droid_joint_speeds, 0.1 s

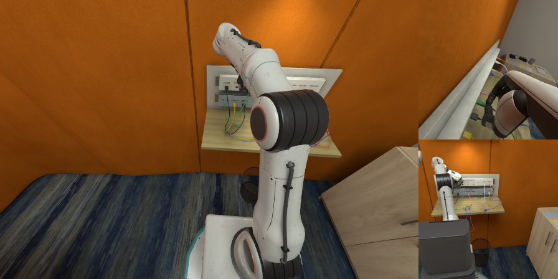R joints -14 22 70 -72 104 80, 709 3 1043, 28 -1 -96, -2 -100 0, 0, tips 24 57 154, 26 77 158, 9 63 89, -14 61 80, -31 59 73. Torso joints 353. Base. Camera 19 162 1418, 67 4 -74, 7 -100 0

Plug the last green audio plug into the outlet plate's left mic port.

[0.01, 0.08, -0.11, -0.01, 0.03, -0.04, 1.00, 0.000, 0.000, 0.000, 0.000, 0.000, 0.000, 0.000, 0.000, 0.000, 0.000, 0.000, 0.000, 0.000, 0.000, 0.000, 0.000, 0.000, 0.000, 0.00]
